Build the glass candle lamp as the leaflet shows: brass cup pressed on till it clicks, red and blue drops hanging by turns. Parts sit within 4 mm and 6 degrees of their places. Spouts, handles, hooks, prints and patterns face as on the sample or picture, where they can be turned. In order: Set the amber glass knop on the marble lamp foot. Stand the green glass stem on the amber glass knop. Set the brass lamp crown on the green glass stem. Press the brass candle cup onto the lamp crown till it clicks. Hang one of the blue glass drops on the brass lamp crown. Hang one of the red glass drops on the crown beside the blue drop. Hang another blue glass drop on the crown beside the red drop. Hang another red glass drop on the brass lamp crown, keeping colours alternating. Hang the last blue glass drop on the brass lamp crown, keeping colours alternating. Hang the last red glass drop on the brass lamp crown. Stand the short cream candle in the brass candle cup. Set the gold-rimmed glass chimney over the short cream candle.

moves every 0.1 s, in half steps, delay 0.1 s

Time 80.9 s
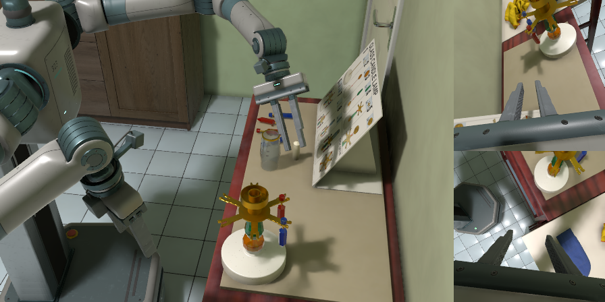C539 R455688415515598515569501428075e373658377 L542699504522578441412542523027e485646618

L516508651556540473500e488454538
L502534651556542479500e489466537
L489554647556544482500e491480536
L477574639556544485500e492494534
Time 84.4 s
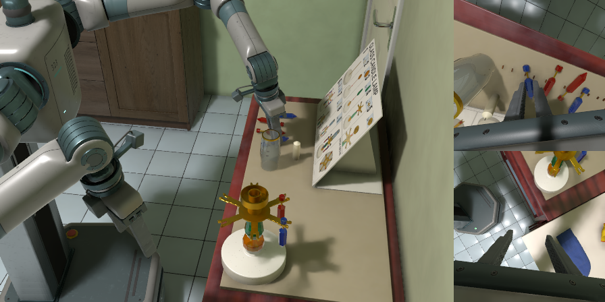C539 R455688415515598515569501428075e373657377 L535742559519598507467500595017e484647626

hold
L499476501
L499452501499500499500
L499428499489492497500
L496416493476482496500
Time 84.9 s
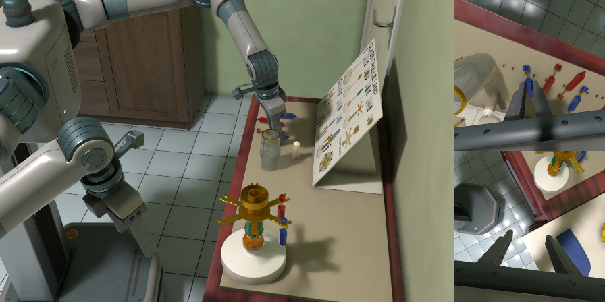C539 R455688415515598515569501428075e373657377 L535738559520598506467500595017e483644628

L495398482460470495500
L492382470449462495500e473470574
L489372454442456500500e472472570
L483368437439456503500e474476559
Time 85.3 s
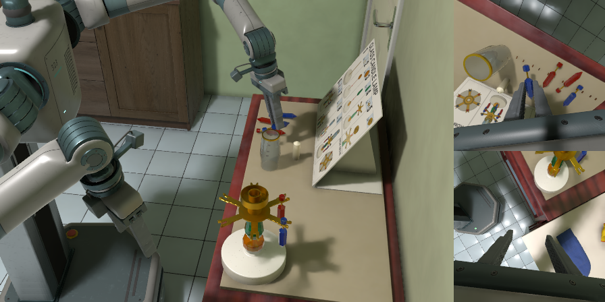C539 R455688416515598515569501428075e373657377 L534721556523597488452521585017e479639639

L477378417438456507500e482486539
L472390399438458510500e491496521
L465412380437460514500e500508503
L462430366435462518500e508520489
